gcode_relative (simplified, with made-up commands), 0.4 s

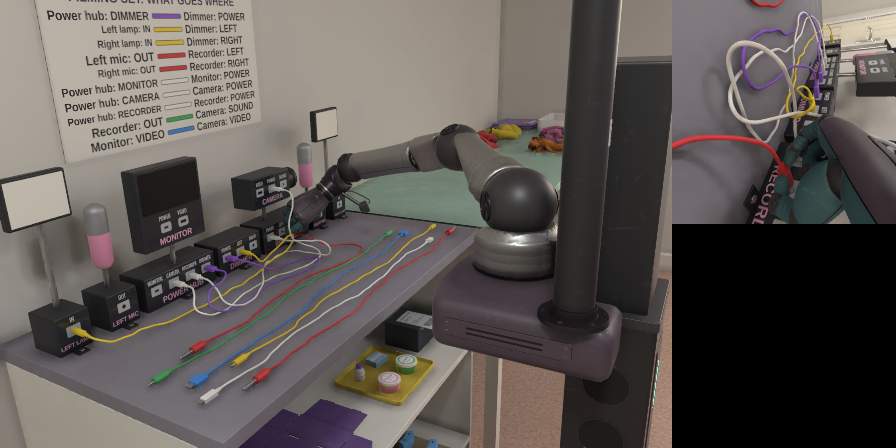R 719 -249 36, 66 3 -75, -4 100 0, 3, tips 18 34 106, 18 58 108, 6 45 63, -10 43 56, -22 42 51. Base. Camera -188 905 519, 53 -80 -30, -84 -54 -5

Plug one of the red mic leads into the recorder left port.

G91 G1 X11.7 Y0.7 Z1.8 A0.1 B-3.7 C0.1 S0.0
M100 (thumb) 0.7 6.9 -4.9
M100 (index) 1.1 -6.3 -5.9
